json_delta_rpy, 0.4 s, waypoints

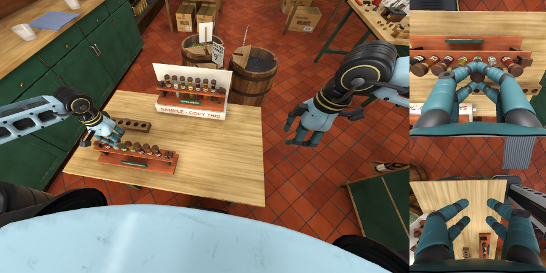R 383 -220 312, 0 0 -100, -100 2 0, 30, tips 19 -23 131, 19 23 131, -19 23 131, -19 -23 131. L 347 416 168, 0 0 -100, 0 100 0, 0, tips 19 4 130, 19 -6 132, -19 -5 130, -19 5 130. Base. Head 9 59. Camera 118 11 687, 50 8 -86, 16 -99 0

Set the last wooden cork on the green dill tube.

{"right": {"position": {"x": 0.6, "y": 0.0, "z": -0.2}, "rotation": {"roll": 0.1, "pitch": 0.0, "yaw": 0.0}, "grip": 0.26, "thumb": {"thumb_x": 0.0, "thumb_y": 0.2, "thumb_z": 0.0}, "index": {"index_x": 0.0, "index_y": 0.5, "index_z": 0.3}, "middle": {"middle_x": 0.0, "middle_y": -0.6, "middle_z": -0.8}, "ring": {"ring_x": 0.0, "ring_y": 0.4, "ring_z": -0.6}}, "left": {"position": {"x": -0.8, "y": 0.3, "z": -17.1}, "rotation": {"roll": 0.0, "pitch": 0.1, "yaw": 0.0}, "thumb": {"thumb_x": -0.6, "thumb_y": -14.2, "thumb_z": -7.9}, "index": {"index_x": 0.0, "index_y": 23.6, "index_z": -14.1}, "middle": {"middle_x": 0.0, "middle_y": 18.7, "middle_z": -10.6}, "ring": {"ring_x": 0.0, "ring_y": -18.8, "ring_z": -10.7}}, "base": {"forward": -0.1, "left": -0.2, "turn_left": 0.0}, "head": {"pan": 0.1, "tilt": 0.0}}
